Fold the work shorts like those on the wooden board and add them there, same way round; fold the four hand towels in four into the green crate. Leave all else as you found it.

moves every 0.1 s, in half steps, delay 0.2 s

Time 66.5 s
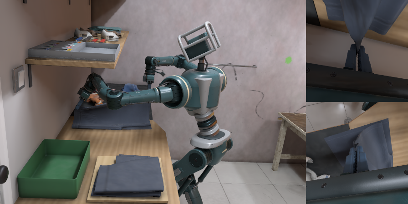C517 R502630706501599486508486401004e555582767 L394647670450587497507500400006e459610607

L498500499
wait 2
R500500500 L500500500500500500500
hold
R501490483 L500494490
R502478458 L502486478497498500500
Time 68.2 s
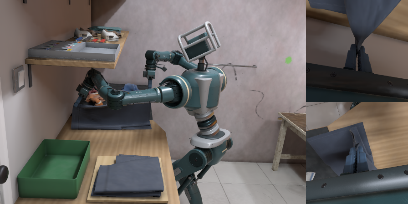C517 R503616679501599486509486401004e544573749 L395638656451587490511495401006e461606599

R502480458 L500486480497498500500
R501492483
hold
hold
hold
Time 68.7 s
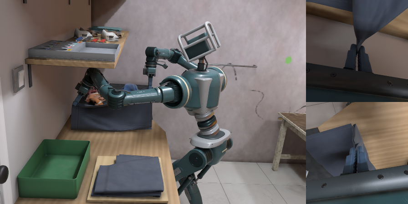C517 R503609667501599487509487401004e540569738 L396634650451586487513493401006e462605596

hold
hold
hold
hold
hold
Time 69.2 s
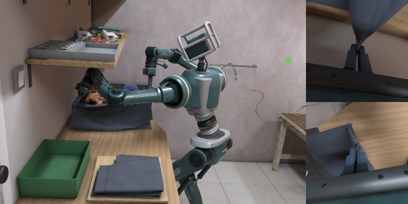C517 R503609667501599486509486401004e540569738 L396634650451586487513493401006e462605596

hold
hold
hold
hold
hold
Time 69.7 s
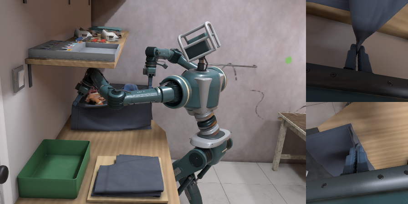C517 R503609667501599486509486401004e540569738 L396635650451586487513493401006e462605596

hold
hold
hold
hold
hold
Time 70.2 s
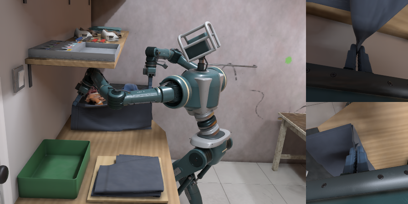C517 R503609667501599486509486401004e540569738 L396635650451586487513493401006e462605596

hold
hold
R500520500503496500500 L499510507500498500500
R500540503503492500500e496510502 L499522514500496500500
R499542514498494499500 L498524519497496500500
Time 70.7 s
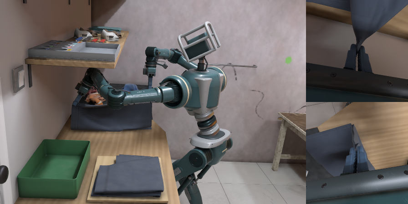C517 R503609667501599486509486401004e540569738 L396635650451586487513493401006e462605596

R498530529493500499500 L498518519494496501500
R498524534490500500500 L499514517493496499500
R497524533488500499500 L498514516493496499500
R496524535490500497500 L498514516494496501500
R496526535491500498500 L498516516494496501500
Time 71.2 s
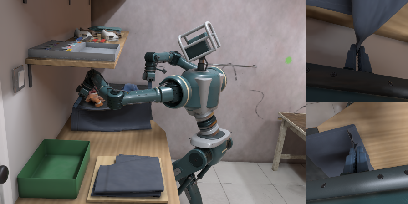C517 R503619672502599483513483402004e541574745 L395640655452586483517489402006e460607601

R496528535490500500500 L499516517493496499500
R496532535488500499500 L499516517493496499500
R497534536487500497500 L498516519493496499500
R497534536488500499500 L498518519493496499500
R497534536488500499500 L498518519493496499500
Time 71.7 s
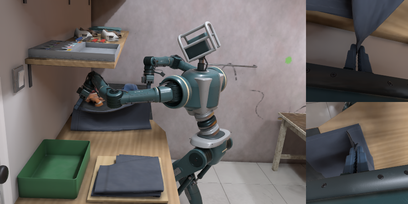C517 R502626682503596473512473404004e544583756 L395644659453585475521483404006e459609609

R497534536488500499500 L498516519493496499500
R496532535488500499500 L498516519493496499500
R496532535488500499500 L498516519493496499500
R497534536488500499500 L498518519493496499500
R497534536488500499500 L498516519493496499500
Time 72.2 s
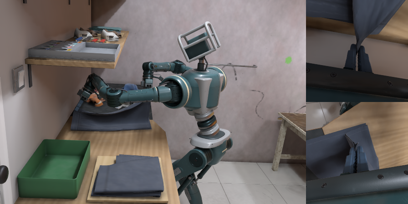C517 R501636691505593463512462408004e550594766 L394649664455583468524477406006e457610618

R496534535488500499500 L498516519493496499500
R496532535488500499500 L498516519493496499500
R496530535487500497500 L498516519491496498500
R497528533487500497500 L498516519491496498500
R498526532488500499500 L498516519493496499500
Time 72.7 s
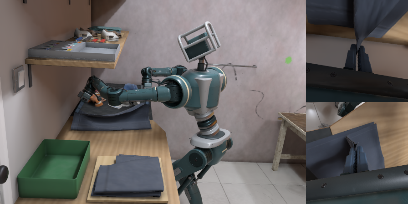C517 R500645701506588452511452413004e557604772 L394653670457581460528470409006e458612628

R497526530488500499500 L498516519493496499500
R497526530488500499500 L498514519493496499500
R497526530487500497500 L498514519492496501500
R497526530487500497500 L496514518492496501500
R497528533488500499500 L498516519493496499500
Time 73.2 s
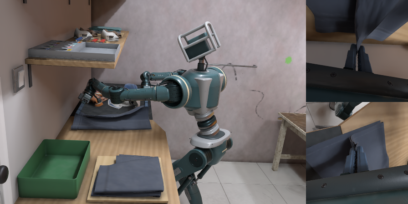C517 R499653710507581442511442419004e562612775 L393658675460578453531463412006e459613640

R497530533488500499500 L497516520493496499500
R497530533490500500500 L497514520493496499500
R496524528493500499500e507532495 L499512517
R496516522496500499500e507552485 L500510513497498500500
R496514518496500499500e504572472 L497508510497498500500
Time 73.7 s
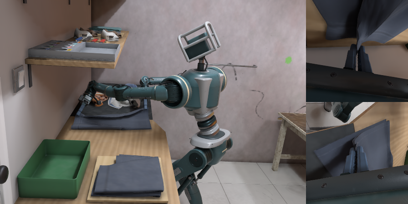C517 R498660719509574433510433427004e566619776 L392662680463575445534456417006e464614655

R498516519496502499500e506574467 L500504510497500500500e554490590
R501512511e503546477 L502502504497500500500e543492565
R500504503 Le517494521
R498500499500500500500
hold
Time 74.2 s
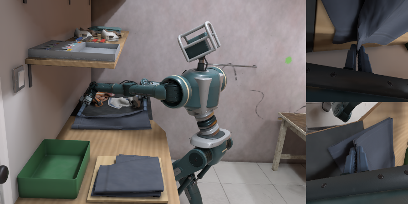C517 R498664724509571430509429430004e567635770 L393664683463573443535454418006e474612672

hold
L501500498
hold
hold
hold
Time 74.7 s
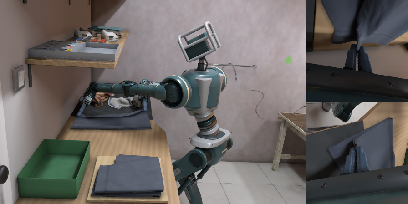C517 R498664724509571430509429430004e567635770 L393664682464573443535454419006e474612672

hold
hold
R500498503500500500536 L499498502500500500533e488502486
R500496503 L500498503e481506472
Le486504479
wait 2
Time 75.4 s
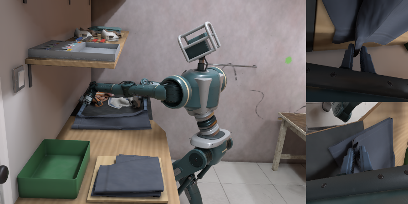C517 R498664724509571430509429430018e567635770 L393664683463573443535454419020e472612670

R499500502500500500509 L500500503500500500507
R499492507504500501500 L499494507506502502500e469500458
R499484514509500502500 L503484510510506503500e448502414
R499482517512500501500 L508484503512508501500
R499482517510500500505 L508480509513508503505
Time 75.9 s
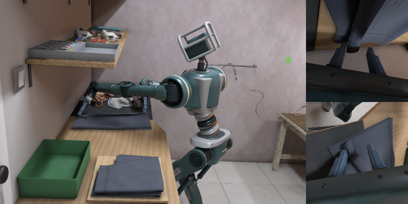C517 R497663725509572431509430429045e567634770 L392663684462574444535456417045e469612665

R500476523514500501500 L508476516518510504500
R498466529519500502503 L510466520523514506503
R498464529525500504500 L517464508523514503500
R499468524530502503503 L527470488519512495504
R498470522532504502500 L533474477516510490500
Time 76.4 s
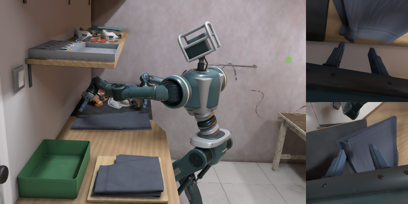C517 R497657731508580441510440420053e566627773 L395657687455580460528470409053e460612646

R498468519532504502504 L535474474516510490503
R498468519530504503500 L534474476516510490500
R499470517530504503503 L534474473514510488503
R498470519533504503500e491446505 L535474474514510488500
R498468519533504503503e492434507 L534474476516510490503e504488440
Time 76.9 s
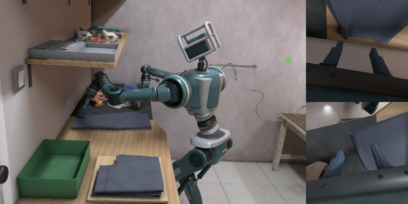C517 R497648737504594466508466406060e564617775 L403648682457588479516485403060e457611625

R498466519532506502500e495434503 L534472476516510490500
R500468520530506503500e494434501 L534472476516510490500
R500478513522502502500e497452498 L524482483512508491500e505494468
R501490506 L509492492
hold
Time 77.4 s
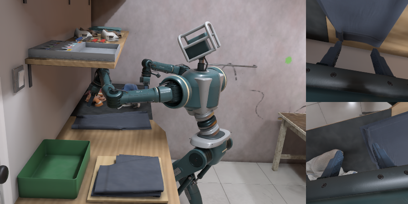C517 R496639742500600496504496400066e562601776 L413641675464593496506498400066e459609609

R499498502500500500500
hold
B499499504
B499495513
B498490525
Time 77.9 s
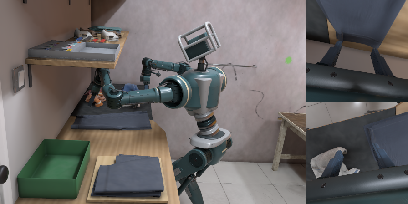C517 R496638743500600500504500400066e562598776 L414640674466594499504500400066e459609607

B496486537
B495482548
B495478557
B494475565
B494473570
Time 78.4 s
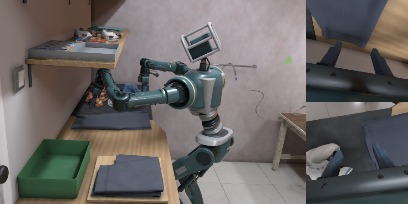C517 R493638737500600500515500401066e554598777 L418640659466594495515500401066e470609598

B493472574
B493471577
B494471577
B494471575
B494473571
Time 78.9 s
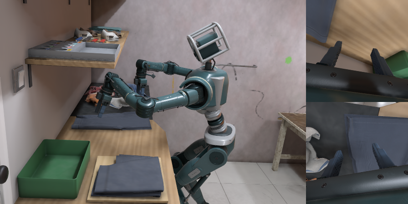C517 R487638721500600500541500409066e535598776 L436640626468594486541500409066e503609581

B494475566
B495478558
B495482549
B496486539
B497490528
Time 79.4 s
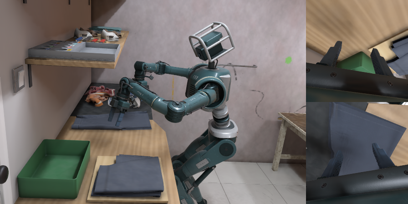C517 R486638704500600500563500423066e518598770 L461640600473594479563500422066e537609573

B499494516
hold
hold
hold
hold
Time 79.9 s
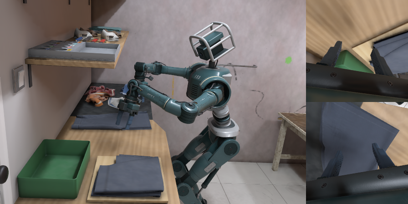C517 R486638698500600500570500429066e512598767 L471640592475594476570500429066e549609572

R492504504500514500503 L495504516500514497503
R483508505500530500504 L493508532499530494504
R481512508500536500500 L490510538498534493500
R481512508500534500500 L489510540497534495500
R481510508500534500500 L489508540497534495500
